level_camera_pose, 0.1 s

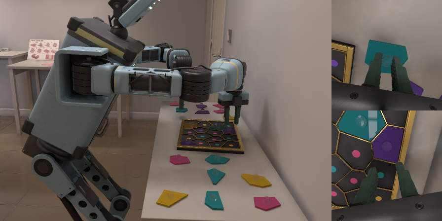R 273 403 1193, 1 100 -1, 97 0 24, 31. L 83 414 1442, 0 100 0, 7 0 100, 17. Base. Camera 472, 1 29 96, 100 -2 0
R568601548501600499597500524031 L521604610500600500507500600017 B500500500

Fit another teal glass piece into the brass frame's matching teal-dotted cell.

R568599537501600500594500533031 L523599603500600500480500598000
